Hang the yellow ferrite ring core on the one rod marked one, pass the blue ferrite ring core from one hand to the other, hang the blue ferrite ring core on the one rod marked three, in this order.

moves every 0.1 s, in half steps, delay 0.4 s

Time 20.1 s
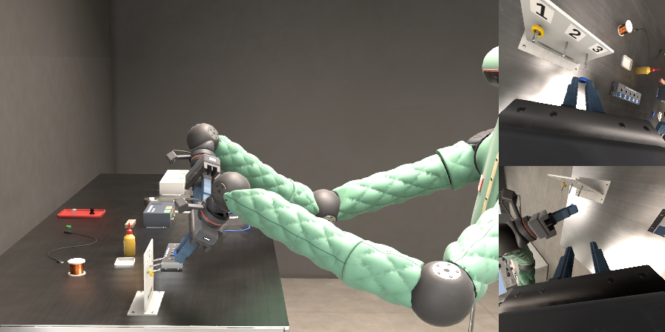C509 R470586669503572430451562561032e561605771 L457608636444578528489459591015e588595550

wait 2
L496498502
L488500503500498500500
L482500504
L482500504
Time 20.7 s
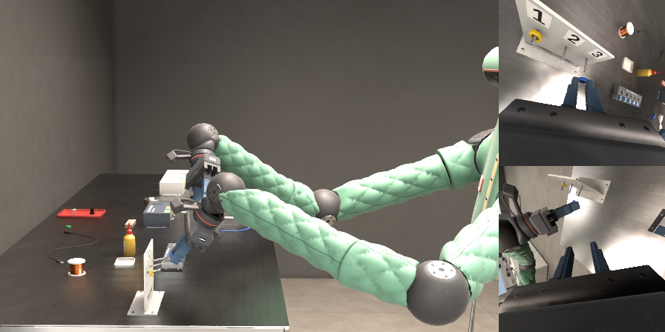C509 R471586669503572430451562561032e561605771 L456608636444578528489460591015e588595551

L480502503
L479504501
L479504501
L482504501
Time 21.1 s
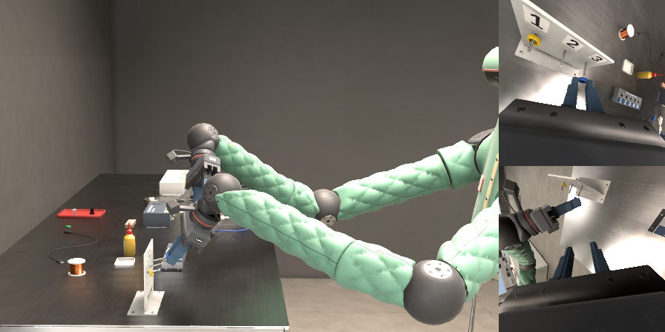C509 R470586669503572430451562561032e561605771 L453609637444578527488460591015e586596553

L490502503
hold
hold
hold
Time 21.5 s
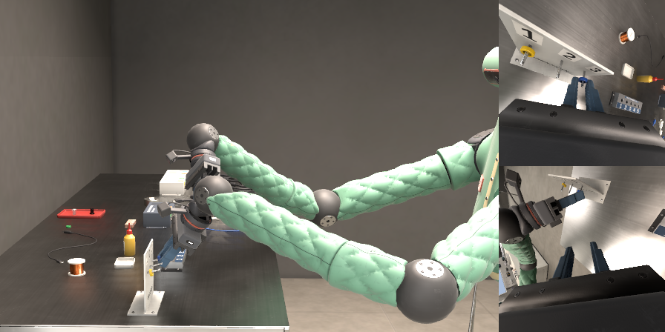C509 R471586669503572430451562561032e561605771 L448611636444578527488460591015e583596556

hold
L502496501500500500517
hold
hold
hold
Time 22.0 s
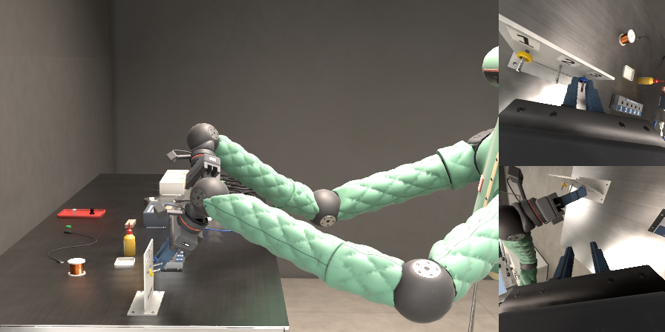C509 R471586669503572430451562561032e561605771 L447611636444578527488460591015e583596556

L506494502
L524490501
L547482501
L567462499
L578444494500500500528
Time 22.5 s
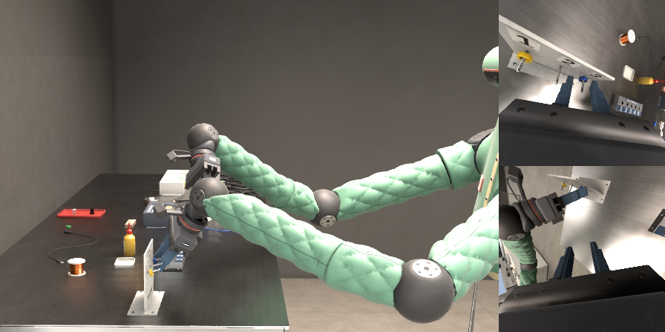C509 R471586669503572430451562561032e561605771 L447611636444578527488460591032e583596556

L571430489
L561424486501502498500
L547434488
L530456493
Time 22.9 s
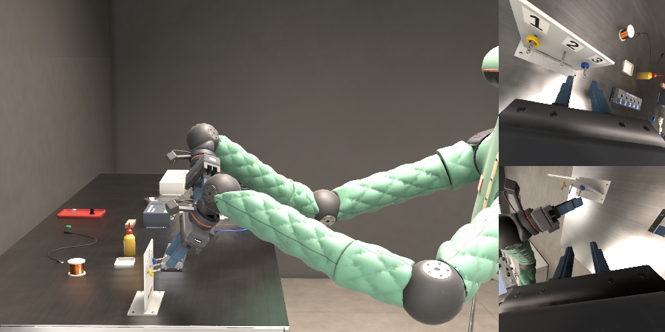C509 R471586669503572430451562561032e561605771 L457606636443578527488460591032e590594549

L517476498
hold
hold
hold
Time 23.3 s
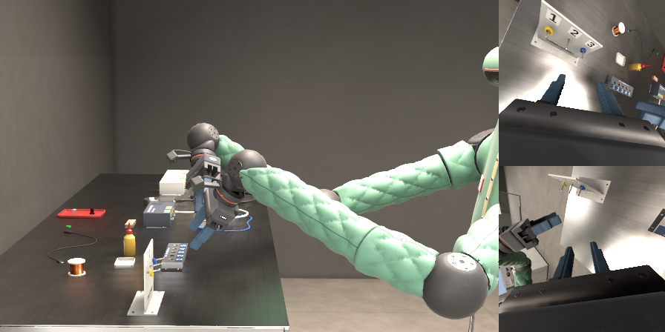C509 R471586669503572430451562561032e561605771 L469593633444578528488459591060e594588543

hold
hold
hold
hold
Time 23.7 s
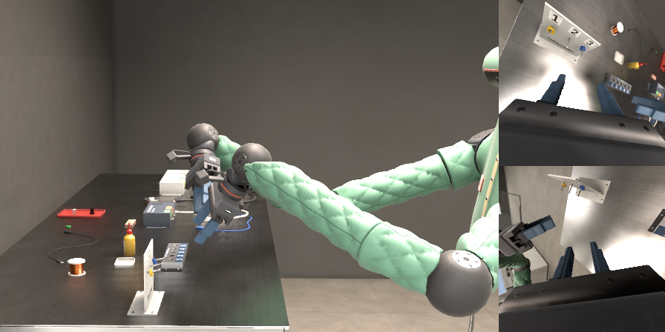C509 R470586669503572430451562561032e561605771 L470592633444578528488459591060e595588543

hold
hold
hold
hold
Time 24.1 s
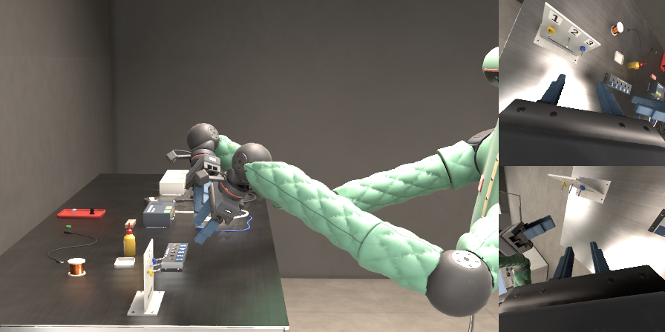C509 R471586669503572430451562561032e561605771 L470591633444578528488459591060e595588543

hold
hold
hold
hold
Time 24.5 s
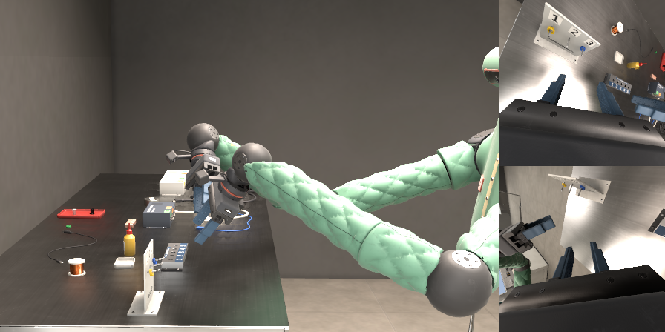C509 R471586669503572430451562561032e561605771 L470591633444578528488459591060e595588543

done
